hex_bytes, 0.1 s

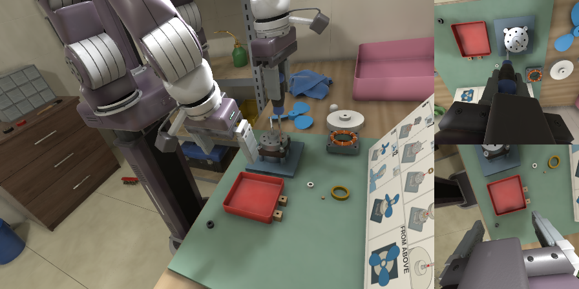R -45 282 371, 14 97 21, 84 -1 -54, 94. L 86 241 503, 0 100 0, 68 0 73, 29. Base. Camera 497, -14 57 81, 97 24 0

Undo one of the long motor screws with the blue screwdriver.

8008008008008008000007FA8068167FF8036E1FEC800800800
